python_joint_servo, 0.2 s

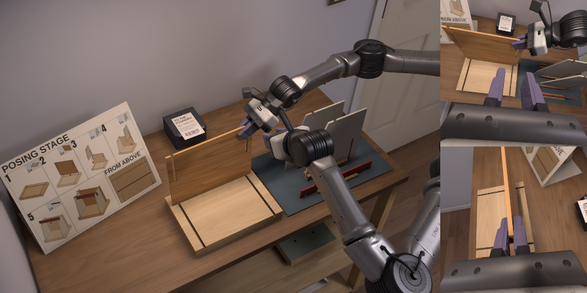R joints 85 -12 -84 57 -109 39 14, 612 292 240, 40 71 -58, 87 -50 0, 6. L joints 123 90 -99 121 -81 55 4, 464 395 388, 71 -41 -58, -50 -87 0, 28. Torso joints 499. Base. Camera 112 1206 1293, 37 -58 -73, -85 -53 -1
right.servo_j([1.480, -0.216, -1.472, 1.000, -1.909, 0.683, 0.248])
right.gripper.move(0.006)
left.servo_j([2.144, 1.563, -1.735, 2.108, -1.407, 0.962, 0.069])
left.gripper.move(0.028)
torso.move(0.499)
base.move(0.000, 0.000, 0.000)

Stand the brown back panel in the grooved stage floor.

right.servo_j([1.469, -0.204, -1.483, 1.025, -1.947, 0.662, 0.278])
right.gripper.move(0.000)
